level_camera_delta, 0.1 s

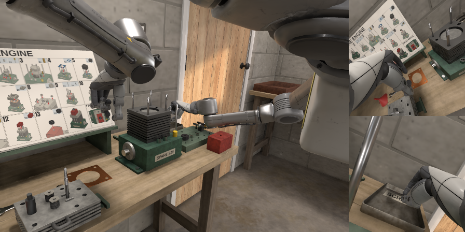R -12 360 1127, -57 80 19, -60 -56 57, 0, tips 16 36 134, 19 52 130, 7 49 68, -11 46 60. L -165 201 604, 0 100 0, 73 0 -69, 11, tips 16 -31 123, 18 -70 124, 7 -47 81, -11 -43 72. Base. Camera 422, 2 29 96, 100 -6 0

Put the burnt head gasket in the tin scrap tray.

R500502500t500499499i500502500m500500500r500500500 L500500500t500500500i500500500m500500500r500500500 B500500500
